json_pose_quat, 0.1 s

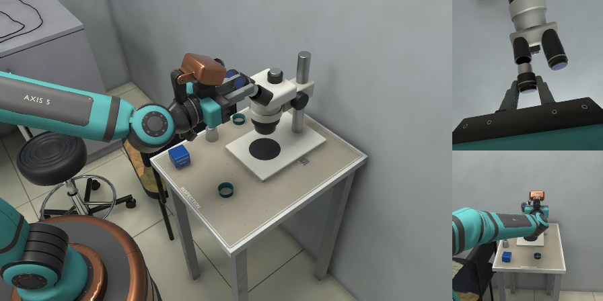R 629 90 299, 88 47 -1, -47 89 0, 35. Camera 516 -572 777, 7 70 -71, 99 -16 -5
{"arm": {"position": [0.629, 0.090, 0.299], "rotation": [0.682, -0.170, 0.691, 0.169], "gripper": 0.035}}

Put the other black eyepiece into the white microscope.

{"arm": {"position": [0.630, 0.090, 0.297], "gripper": 0.023}}
